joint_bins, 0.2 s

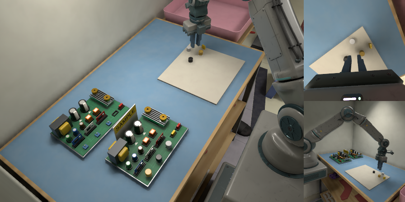R joints 34 46 -5 82 4 52 -8, 537 -362 75, 0 0 -100, -53 -84 0, 18. Torso joints 458. Base. Camera 164 503 774, 39 -52 -76, -84 -54 -6

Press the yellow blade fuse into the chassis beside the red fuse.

142 138 132 113 125 133 102 41 128 128 128 128
